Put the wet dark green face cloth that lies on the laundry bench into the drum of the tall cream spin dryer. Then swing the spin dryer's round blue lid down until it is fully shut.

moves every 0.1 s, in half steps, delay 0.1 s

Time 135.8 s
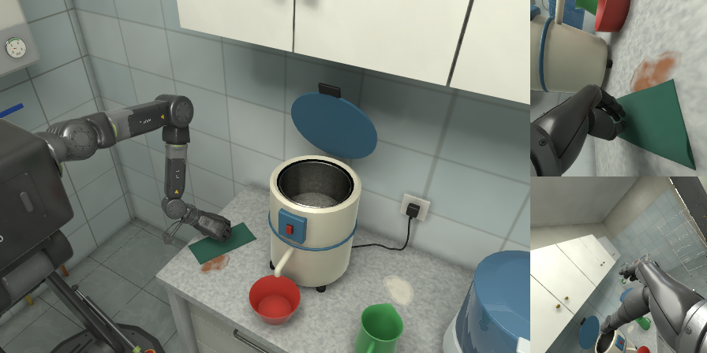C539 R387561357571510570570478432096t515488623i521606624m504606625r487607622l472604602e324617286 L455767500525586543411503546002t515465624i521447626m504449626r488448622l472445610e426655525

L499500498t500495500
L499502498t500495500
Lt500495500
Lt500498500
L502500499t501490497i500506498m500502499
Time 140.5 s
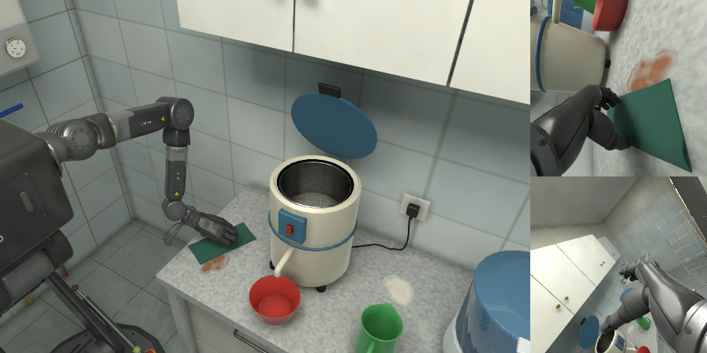C539 R387561357571510570570478432096t515488623i521606624m504606625r487607622l472604602e324617286 L455769500525586543411503546071t515496624i521410625m504410625r487410622l472410609e426657524

hold
L501502498
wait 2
L500500500
Li501499501
L500502500
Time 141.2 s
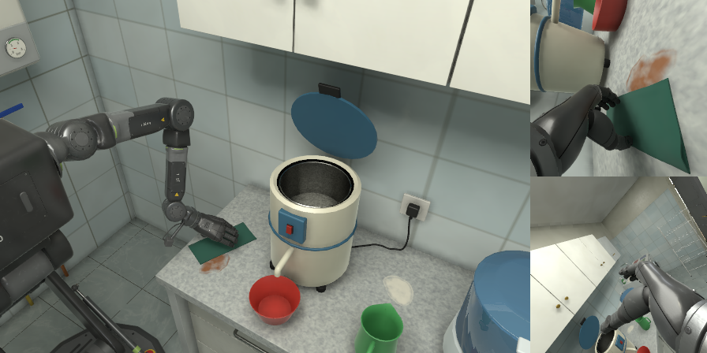C539 R387561357571510570570478432096t515488623i521606624m504606625r487607622l472604602e324617286 L455770499526586543411504546071t514496624i520410626m504410625r487410622l472410609e426657524

hold
hold
L500504500i502500500
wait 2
Lt501495501i501501500m500503500r500503500l500503500
Lt501494501i501503500m500505500r500505500l500504500
Lt501494500m500505500l500504500
L501504498t501496500i501504500m500505500r500505500l499500499
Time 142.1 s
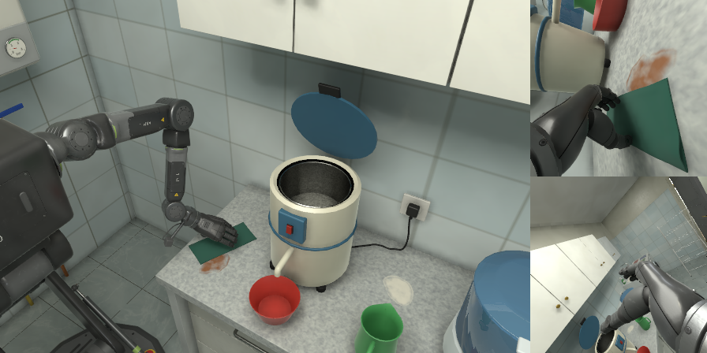C539 R387561357571510570570478432096t515488623i521606624m504606625r487607622l472604602e324617286 L455770500526586543411504546066t514493625i521410625m504414625r488414622l473417611e426657524

Lt501497500m500505500r500505500l499498498
Lt501496500i501505500m500505500r500505500
Lm500505500r500505500l499493498
Li501505500m500505500r500505500
Lt501495500i501505500m500505500r500505500
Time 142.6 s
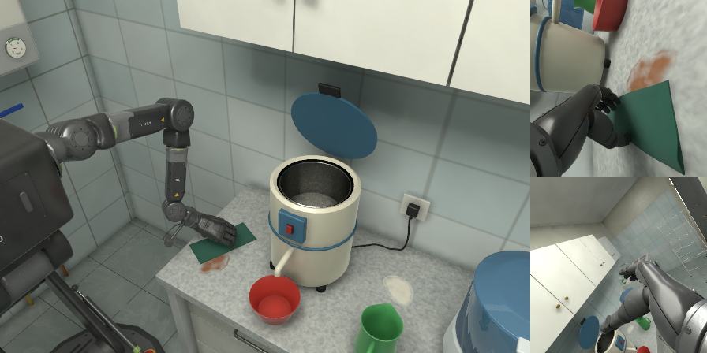C539 R387561357571510570570478432096t515488623i521606624m504606625r487607622l472604602e324617286 L456770499526586543411504546058t514490624i520413625m504421626r488421622l472410609e426658524

Li501506500m500505500r500505500
Lt501495500m500505500r500505500
Lt501495500i501506500m500505500r500505500
Li501506500m500505500r500505500
Lt501496500m500505500r500505500
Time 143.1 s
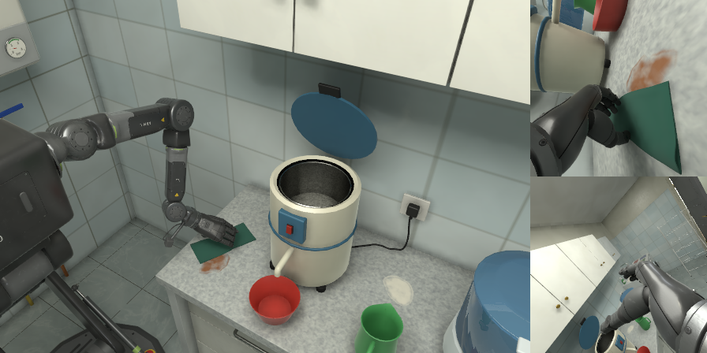C539 R387561357571510570570478432096t515488623i521606624m504606625r487607622l472604602e324617286 L456770499526586543411504546047t514485624i520417625m504429626r488429622l472410609e426658524

Lt501496500i501506501m500505500r500506500
Lt501496500m500505500r500506500
L498506501t501496500i501505500m500505500r500506500
Lt501496500i501505500m500505500r500506500
L497504503t501496500m500506500r500506500
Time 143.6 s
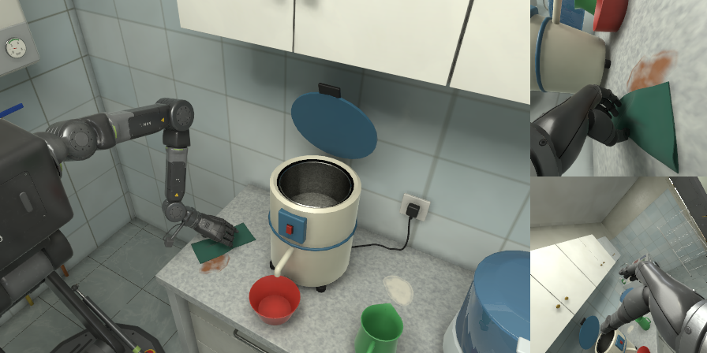C539 R387561357571509570570478432096t515488623i521606624m504606625r487607622l472604602e324617286 L456770499527586543411504546037t514481624i520419625m504437626r488438622l472410609e426658524

Lt501495500i501505500m500506500r500506500
Lt500495500i501505500m500506500r500506500
Lt500495500i501505500m500506500r500506500
Lt500495500i501505500m500506500r500506500
Lt500495500i501505500m500506500r500506500
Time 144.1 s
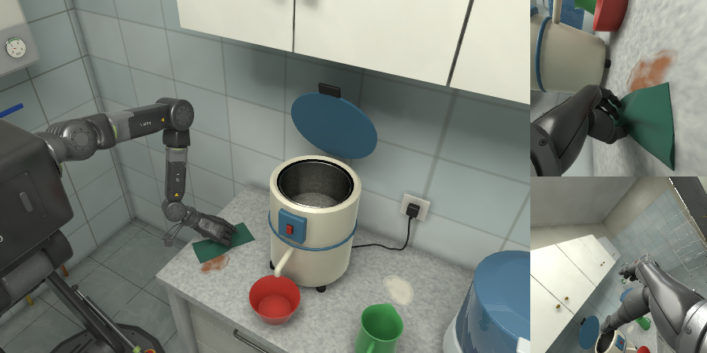C539 R387561357571510570570478432096t515488623i521606624m504606625r487607622l472604602e324617286 L456769499526586543411504546025t515474625i520422626m504446626r488447622l472410609e426657524

Lt500495500i501505500m500506500r500506499
Lt500495500i501505500m500506499
Lt500495500i501505500
Lt500495500i501506500r500501500
Lt500495500
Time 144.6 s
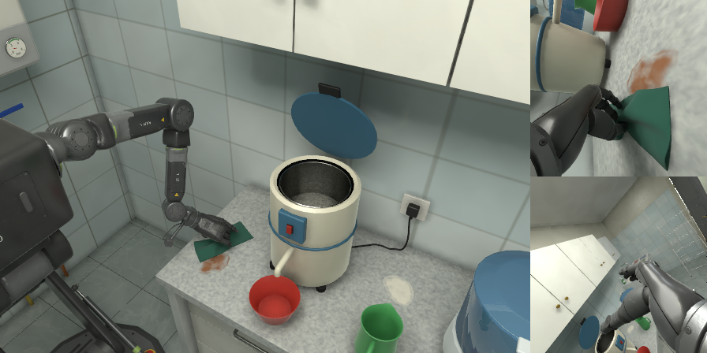C539 R387561357571510570570478432096t515488623i521606624m504606625r487607622l472604602e324617286 L456769499527586543411504546013t515467625i520426626m504453625r488453621l472410609e426657524

Lt500495500i501506500
Lt500494500i501506500
Lt500493500i501506500
Lt500492499i501507499
Lt500490498i501507499
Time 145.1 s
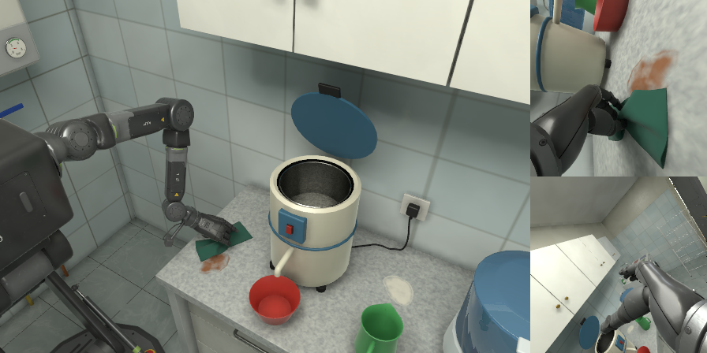C539 R387561357571510570570478432096t515488623i521606624m504606625r487607622l472604602e324617286 L456769499527586543411504546007t515463626i520430626m504451626r488453621l472410609e426657524

L498504501t500492499i501507500
Lt500497499m500502499
Li501505500
Li500508499
hold
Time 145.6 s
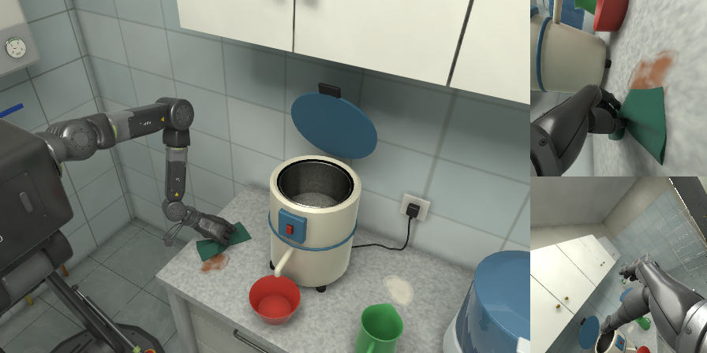C539 R387561357571510570570478432096t515488623i521606624m504606625r487607622l472604602e324617286 L456769499526586543411504546003t516461626i521437626m504450627r488453621l472410609e426657524

Li500507500
Li501505500
Li501502500
Lt501482494i500508497m501507497l501501500
Lt503470487i499514494m501510495l501502501
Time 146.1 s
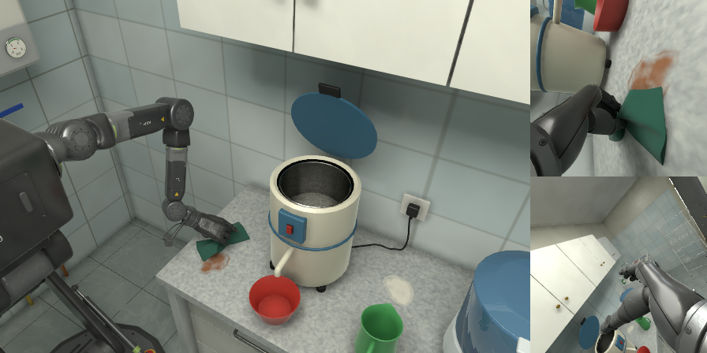C539 R387561357571510570570478432096t515488623i521606624m504606625r487607622l472604602e324617286 L456769499526586543411504546000t516461625i521443626m504450627r488453621l472410609e426657524

L498504501t504462480i499518492m501513493
Ll500502501
L498504501
Lt503465481
Ll500499500
hold
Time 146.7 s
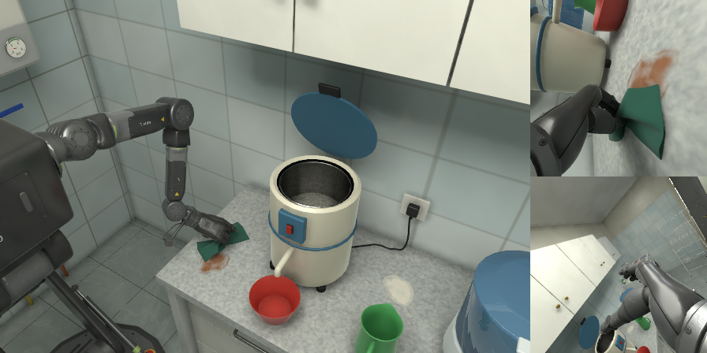C539 R387561357571510570570478432096t515488623i521606624m504606625r487607622l472604602e325617286 L456769499526586543411504546000t517458625i521444625m506450627r488453621l472412610e426657524

hold
L499494498
L498486499
L502464499
L504442499
L510416497
L511400495
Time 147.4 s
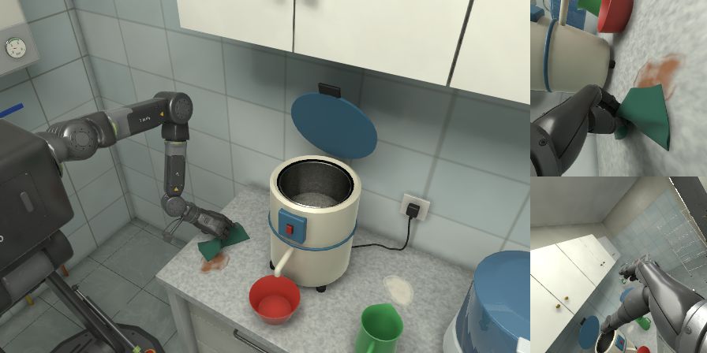C539 R387560358571510570570478432096t515488623i521606624m504606625r487607622l472604602e325617286 L456761499525586543411503546000t517458625i521444625m506450627r488453621l472412610e424648527

L515390494
L517388493500498500500
L523384493500496500500
L525386493500494500500
L526386490500494500500
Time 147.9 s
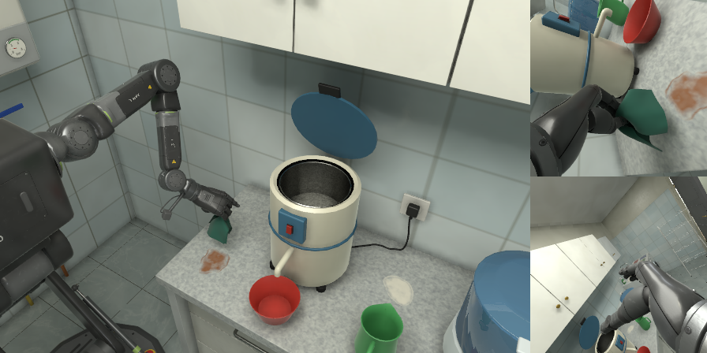C539 R387560358571510570570478432096t515488623i521606624m504606625r487607622l472604602e325617286 L460733498525586544410503544000t517458625i521444625m506450627r488453621l472412610e414625532

L526388490502494499500e448430506
L530386489502492499500
L531386491501492498500
L531388491499492498500
L530388489500492500500
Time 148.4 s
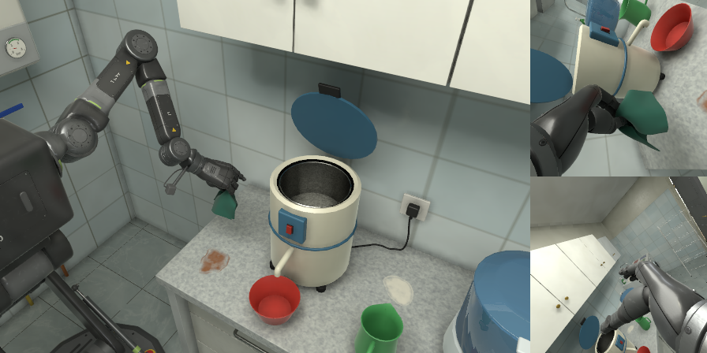C539 R387561358571510570570478432096t515488623i521606624m504606625r487607622l472604602e324617286 L467704496523586546408504539000t517458625i521444625m506450627r488453621l472412610e402607532

L530386489500492500500
L528386490502492499500
L529388492501492498500e467432466
L529390492499492498500e470432461
L529398492500494500500e474448468
